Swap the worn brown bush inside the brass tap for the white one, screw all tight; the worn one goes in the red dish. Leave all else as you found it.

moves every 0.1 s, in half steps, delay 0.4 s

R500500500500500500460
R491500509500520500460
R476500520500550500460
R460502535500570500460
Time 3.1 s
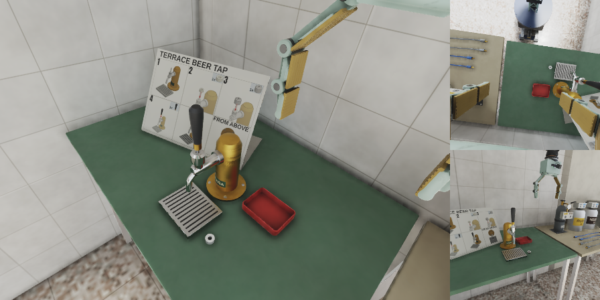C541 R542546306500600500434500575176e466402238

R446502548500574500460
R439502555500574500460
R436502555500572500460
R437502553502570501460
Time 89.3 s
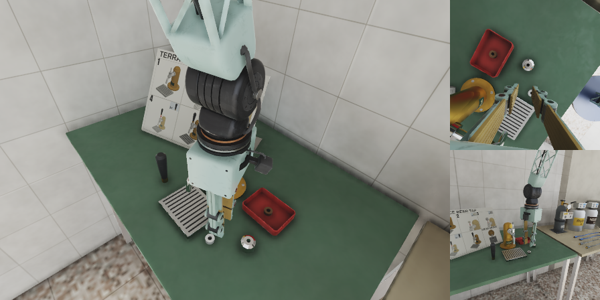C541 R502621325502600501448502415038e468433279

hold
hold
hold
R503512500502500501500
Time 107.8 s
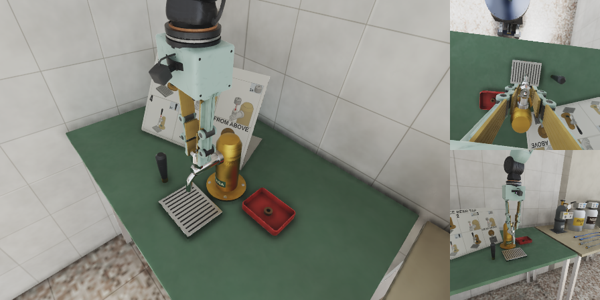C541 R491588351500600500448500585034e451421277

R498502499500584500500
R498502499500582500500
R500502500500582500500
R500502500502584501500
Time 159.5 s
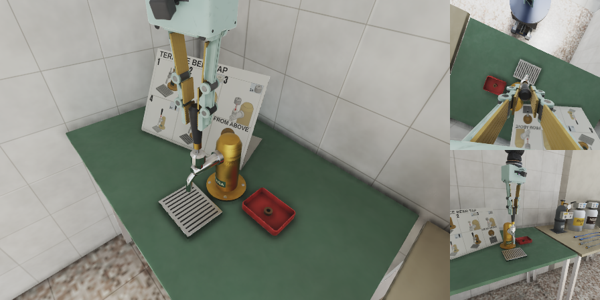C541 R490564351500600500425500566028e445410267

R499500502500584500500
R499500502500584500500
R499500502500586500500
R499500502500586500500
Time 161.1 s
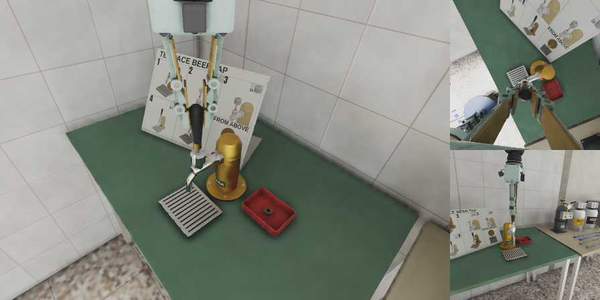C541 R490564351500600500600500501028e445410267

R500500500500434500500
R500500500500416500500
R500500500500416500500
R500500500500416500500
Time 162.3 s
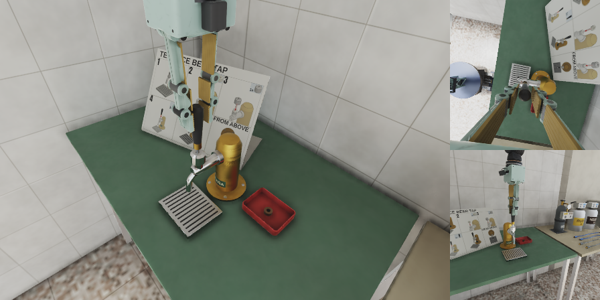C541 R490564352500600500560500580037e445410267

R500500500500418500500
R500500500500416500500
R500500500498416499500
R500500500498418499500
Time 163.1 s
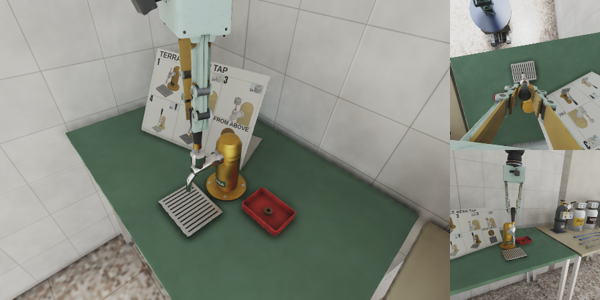C541 R490564352500600500446500584037e445410267

R500500500500418500500
R501500498500418500500
R500500500500418500500
R500500500500416500500
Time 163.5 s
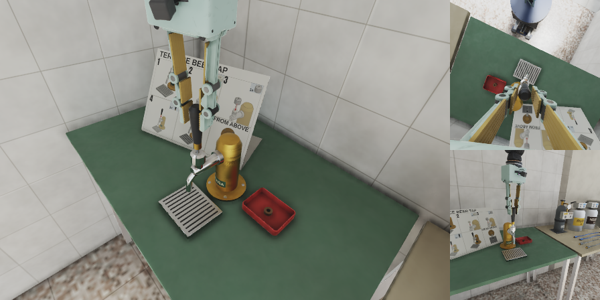C541 R490564352500600500408500539037e445410267

R500500500500416500500
R500500500500418500500
R500500500500418500500
R500500500500416500500
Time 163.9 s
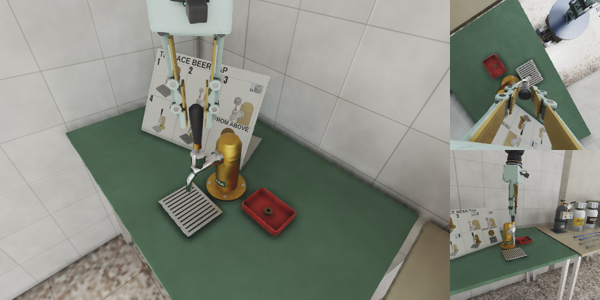C541 R490564352500600500402500480037e445410267

R500500500500416500500
R500500500500418500500
R500500500500418500500
R500500500500418500500
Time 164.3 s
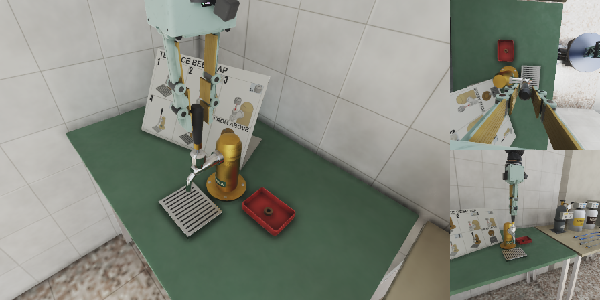C541 R490564352500600500431500428037e445410267

R500500500500418500500
R500500500500416500500
R500500500500416500500
R500500500500418500500
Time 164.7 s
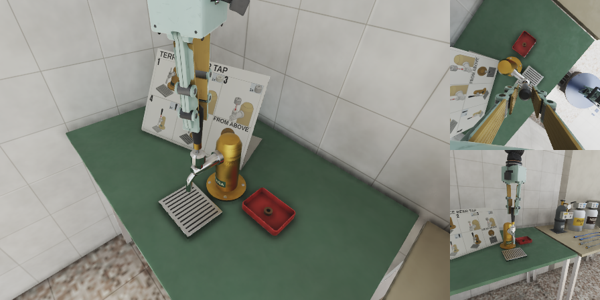C541 R490564351500600500484500401037e445411267

R500500500500418500500
R500500500500424500487
R500500500500454500500
hold
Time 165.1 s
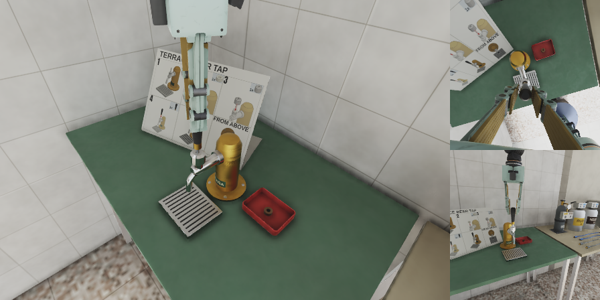C541 R490564351500600500543500410037e445411267

hold
hold
hold
hold
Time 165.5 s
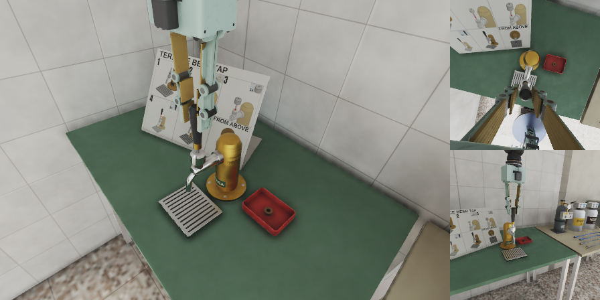C541 R490564351500600500577500436031e445411267

R499500502502534501500
R499500502502568501500
R499500502500584500500
R499500502500584500500
R499500502500584500500
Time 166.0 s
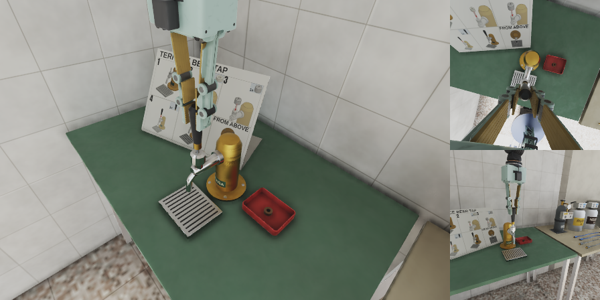C541 R490564351500600500575500434027e445410267

R499500502500584500500
R499500502500584500500
R499500502500584500500
R499500502500584500500
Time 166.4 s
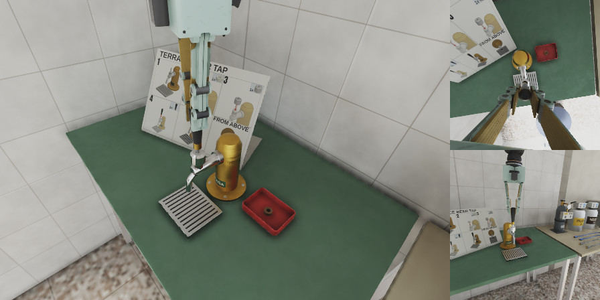C541 R490564351500600500526500404027e445411267

R499500502500584500500
R500500500500586500500
R500500500500586500500
R499500502500584500500
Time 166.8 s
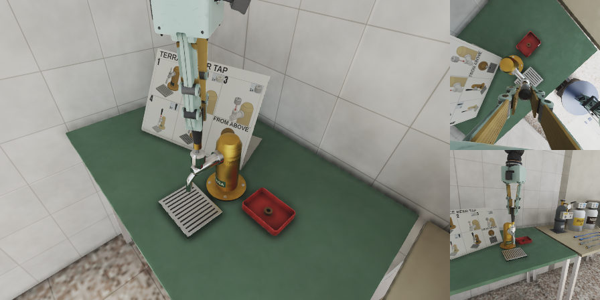C541 R490564351500600500467500405027e445411267

R499500502500582500500
R499500502500584500500
R500500500500584500500
R500500500500584500500
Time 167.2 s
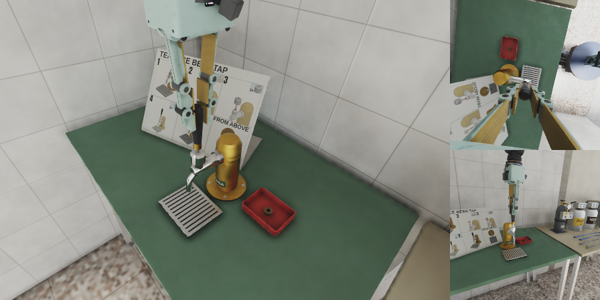C541 R490564351500600500419500442027e445411267

R500500500500582500500
R499500502500582500500
R499500502500584500500
R499500502500584500500
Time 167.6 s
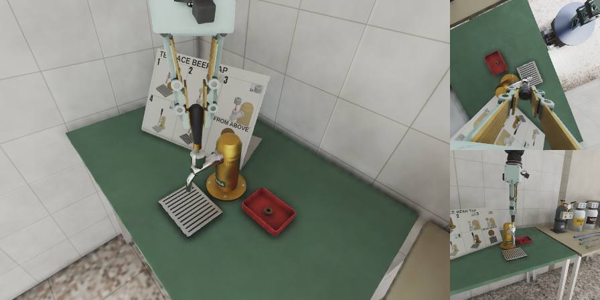C541 R490564351500600500400500498027e446410267

R499500502500584500500
R499500502500582500500
R497500500500582500500
R497500500500582500500
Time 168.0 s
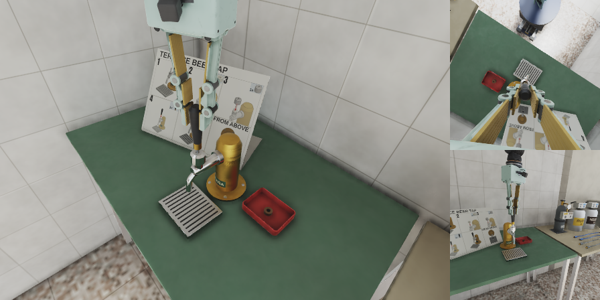C541 R490564351500600500417500555027e446410267

R499500502500584500500
R499500502500584500500
R499500502500584500500
R497500500500582500500
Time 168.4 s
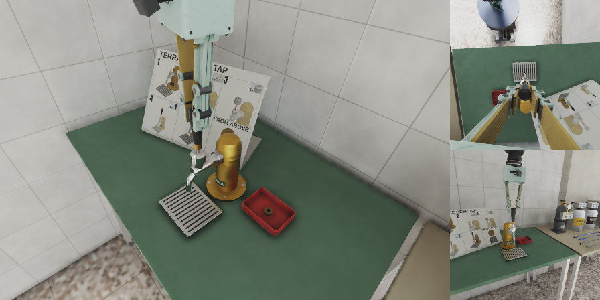C541 R490564351500600500462500593028e445410267

R497500500500582500500
R499500502500582500500
R499500502500584500500
R499500502500584500500
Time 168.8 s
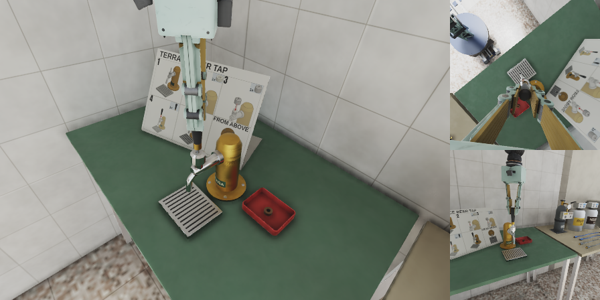C541 R490564351500600500522500598027e445410267

R499500502500584500500
R499500502500582500500
R499500502502582501500
R499500502502584501500
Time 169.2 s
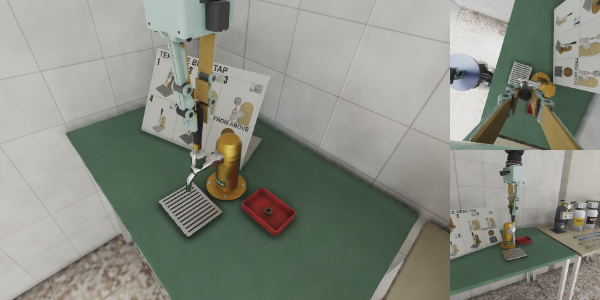C541 R490565351500600500573500568027e445410267

R499500502500584500500
R499500502500578500510
R499500502500548500509
R499500502500512500500
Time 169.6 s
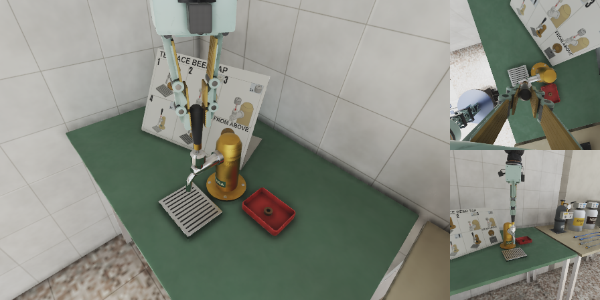C541 R490565351500600500599500515028e445410267

R499500502500466500500
R500500500500432500500
R500500500500416500500
R500500500500414500500
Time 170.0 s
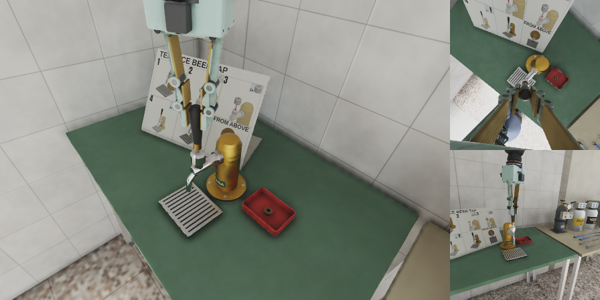C541 R490565352500600500596500471036e445410267

R501500498500416500500
R501500498500416500500
R500500500500416500500
R500500500500416500500
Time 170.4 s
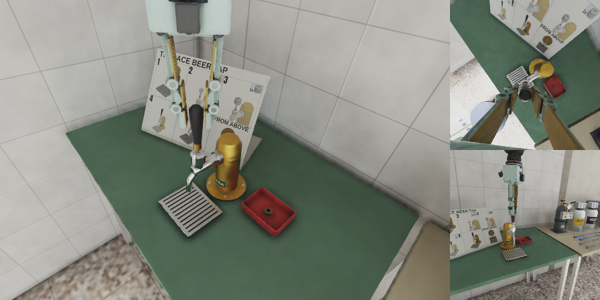C541 R490565352500600500598500517037e445410267

R500500500500416500500
R500500500500416500500
R500500500500416500500
R500500500500418500500
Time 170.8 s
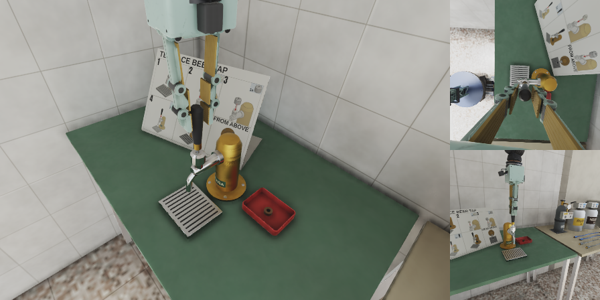C541 R490565352500600500571500571037e445410267

R500500500500418500500
R500500500500416500500
R500500500500416500500
R500500500500420500481
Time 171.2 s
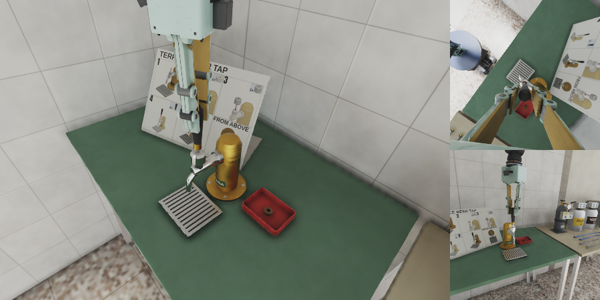C541 R490565351500600500517500598037e445410267

R500500500498446499500
hold
R500500500500498500500
hold
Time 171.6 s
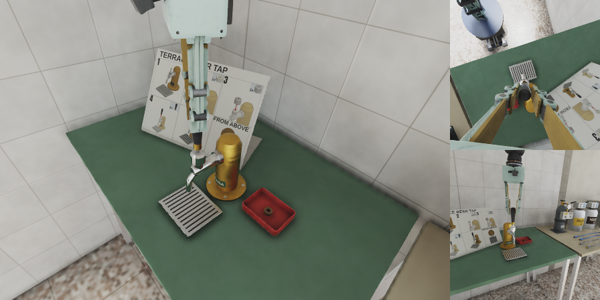C541 R490565352500600501459499591037e446410267

hold
hold
hold
hold
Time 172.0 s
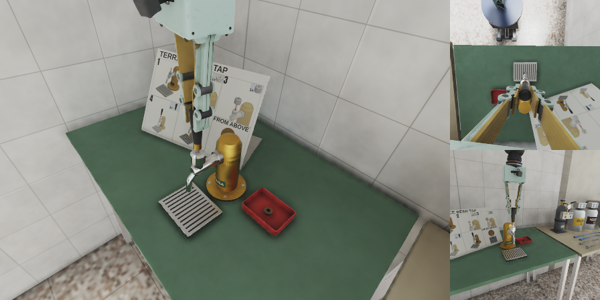C541 R490565351500600500444500583027e445411267

R499500502500534500500
R499500502500568500500
R499500502500584500500
R499500502500586500500
R499500502500586500500
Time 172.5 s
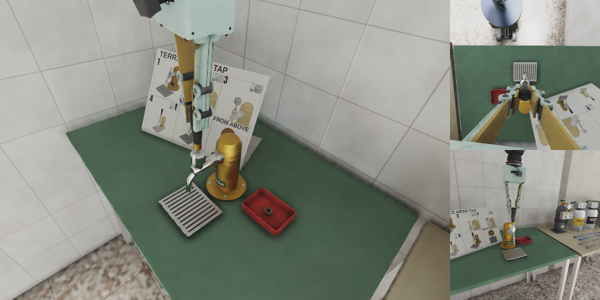C541 R490565351500600500446500584027e445410267

R499500502500586500500
R499500502500584500500
R499500502500584500500
R499500502500586500500
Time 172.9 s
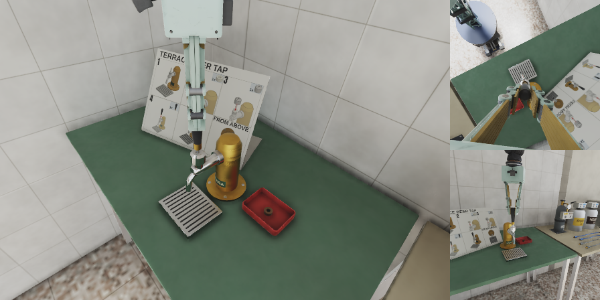C541 R490565351500600500502500600027e445411267

R499500502500580500500
R499500502500566500500
R499500502500554500500
R499500502500550500500
